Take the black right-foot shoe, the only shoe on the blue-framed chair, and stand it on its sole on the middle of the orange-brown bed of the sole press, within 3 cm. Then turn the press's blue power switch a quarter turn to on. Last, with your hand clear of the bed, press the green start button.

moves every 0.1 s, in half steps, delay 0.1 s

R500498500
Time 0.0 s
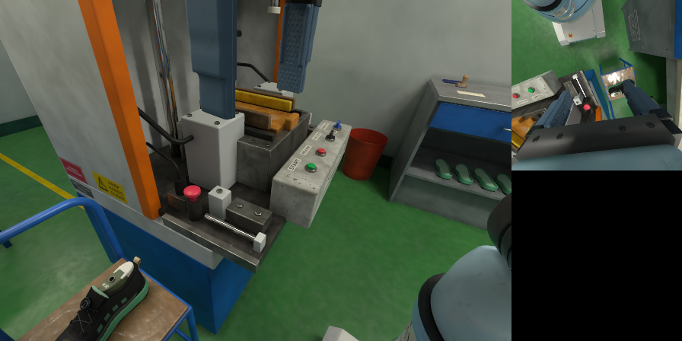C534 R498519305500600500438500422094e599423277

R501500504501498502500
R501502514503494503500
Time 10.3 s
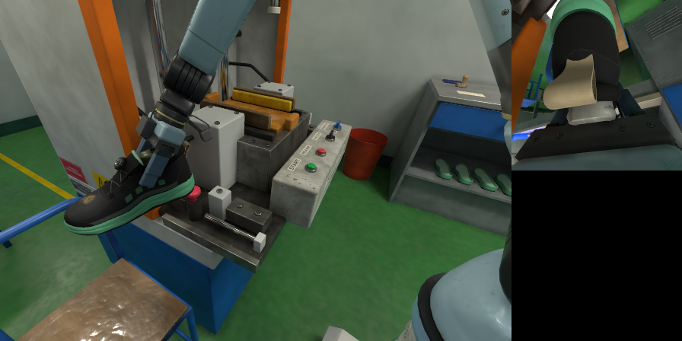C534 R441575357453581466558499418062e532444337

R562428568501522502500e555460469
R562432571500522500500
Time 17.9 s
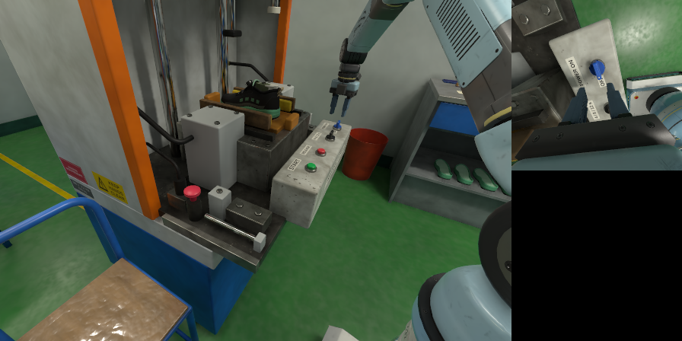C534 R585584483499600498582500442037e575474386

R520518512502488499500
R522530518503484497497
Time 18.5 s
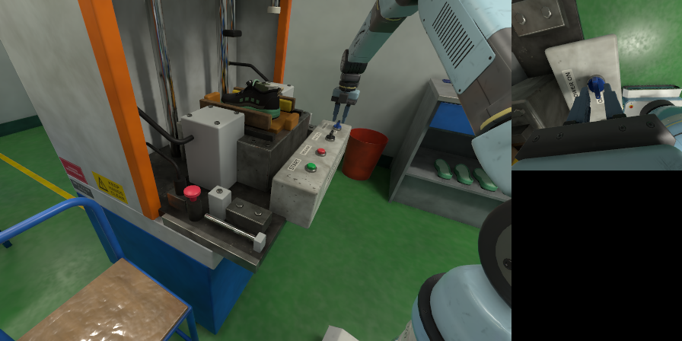C534 R590594486500600500588500452027e578481390

R502512499
R502500499501500502497
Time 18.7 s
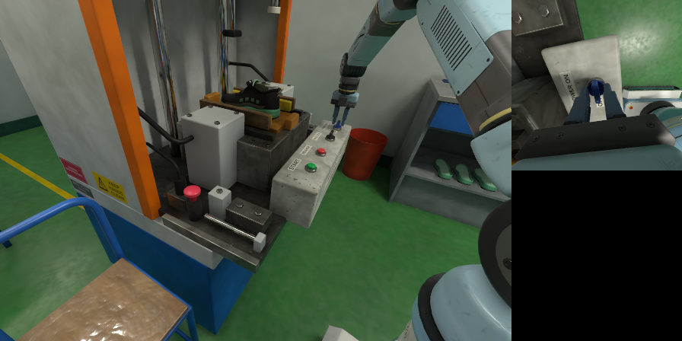C534 R590596486500600499588500452027e579481391

hold
R502496499500500500475
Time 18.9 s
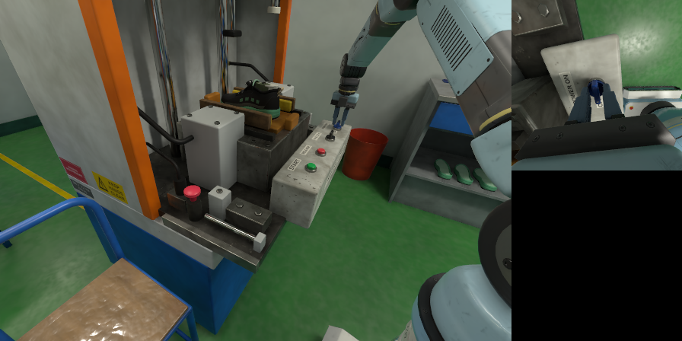C534 R590595486500600500588500452024e579481390

hold
R500498500
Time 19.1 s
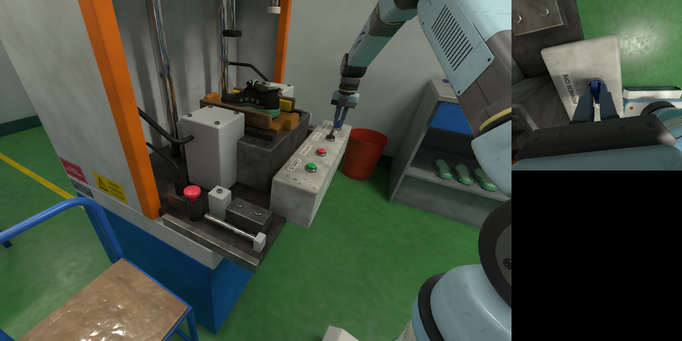C534 R590596486500600500588500452009e579481391

hold
hold
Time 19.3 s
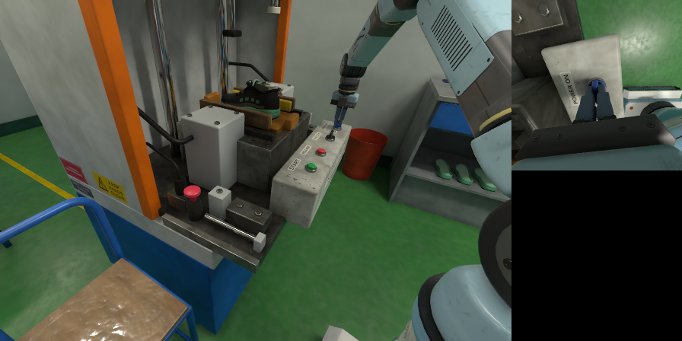C534 R590596486500600500588500452009e579481391

hold
R502498499500518500500
R502498499500538500500
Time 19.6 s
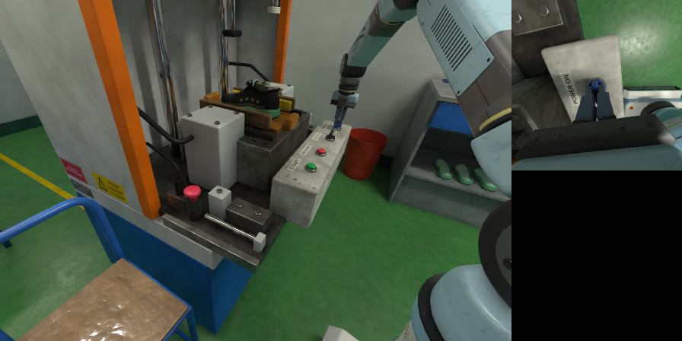C534 R590596486500600500585500448009e578481391

R502498499500564500500e470504501
R502498499500584500500e460506501
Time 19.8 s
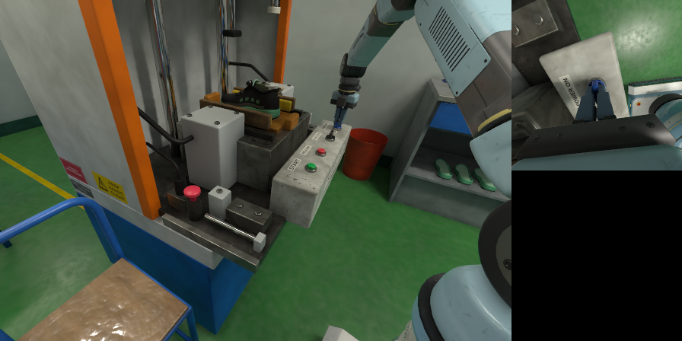C534 R590596486500600500573500431009e576482391

R502498499500598500500
R503498497499604498500
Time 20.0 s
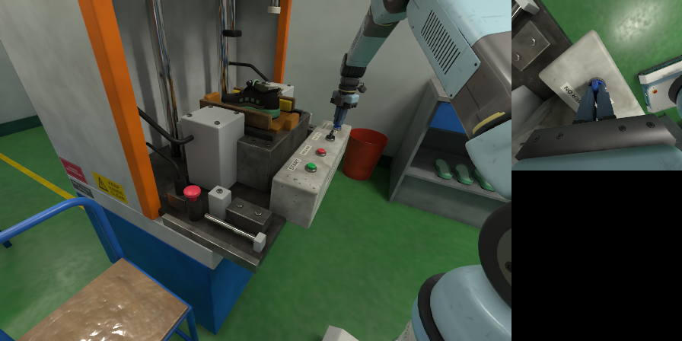C534 R590596486499600500545500411009e572483391

R503498497499604498500
R503498497499600498500
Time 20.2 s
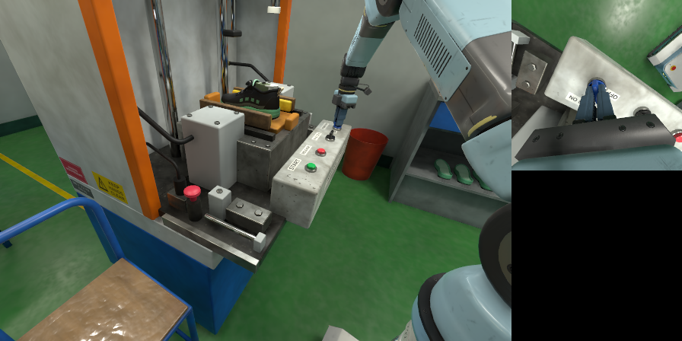C534 R590596486499600500509500400009e568484391

R503498497499588498500e461514503
R503498497499570498500e466512502
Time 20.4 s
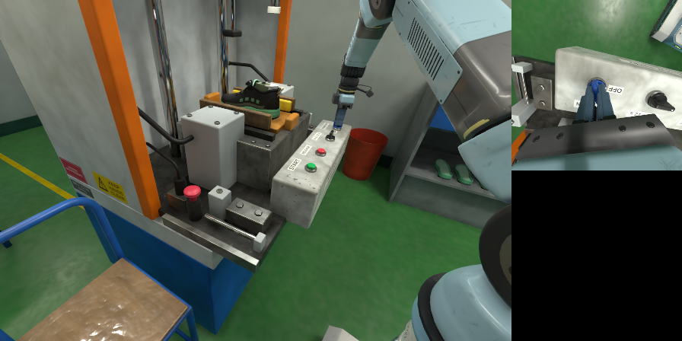C534 R590596487499600500476500403009e565485391

R505498496499548498500
R505498496499530498500
